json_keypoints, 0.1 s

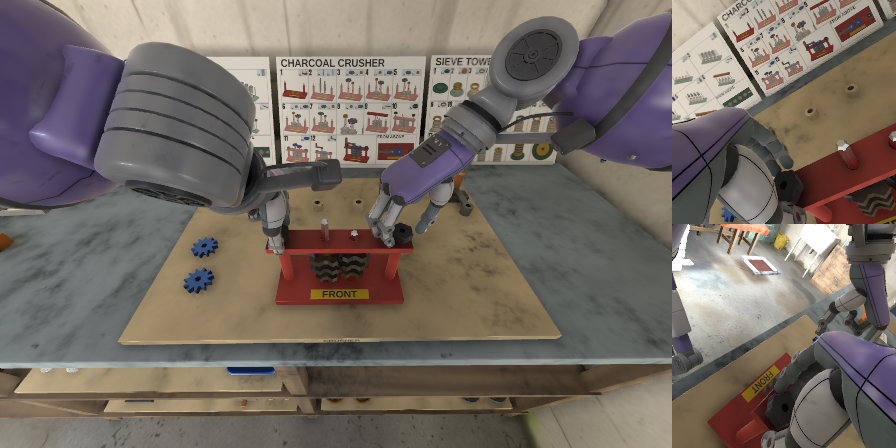R 429 -102 149, 0 0 -100, -30 95 0, 40, tips 15 19 124, 23 74 125, 6 74 125, -10 40 66. L 428 84 149, 0 -1 -100, -99 -14 0, 40, tips 15 -19 125, 24 -74 125, 7 -74 125, -10 -40 66. Base. Head 0 45. Camera 186 0 407, 71 0 -71, 0 -100 0
{"right": {"points": [429.4, -101.5, 269.0, 438.6, -130.6, 149.0, 420.3, -73.2, 148.9], "thumb": [15.2, 18.8, 124.1], "index": [23.4, 73.9, 125.3], "middle": [6.3, 74.2, 125.2], "ring": [-9.9, 40.4, 66.0]}, "left": {"points": [427.2, 85.7, 269.0, 398.0, 79.9, 149.0, 457.1, 88.1, 149.1], "thumb": [15.0, -19.4, 124.7], "index": [23.6, -73.9, 125.3], "middle": [6.7, -74.2, 124.9], "ring": [-9.8, -40.5, 65.6]}, "base": [0.0, 0.0, 0.000], "head": [-0.001, 0.786]}

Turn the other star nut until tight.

{"right": {"points": [429.2, -101.4, 268.8, 450.0, -123.6, 148.9, 408.7, -79.7, 148.8], "thumb": [15.1, 18.3, 124.0], "ring": [-9.9, 40.4, 66.1]}, "left": {"points": [427.7, 84.7, 270.0, 402.9, 67.6, 150.1, 452.1, 100.7, 149.9], "thumb": [14.8, -19.5, 124.7], "index": [23.7, -73.5, 125.3], "middle": [6.6, -73.7, 125.6], "ring": [-9.8, -40.7, 65.3]}}
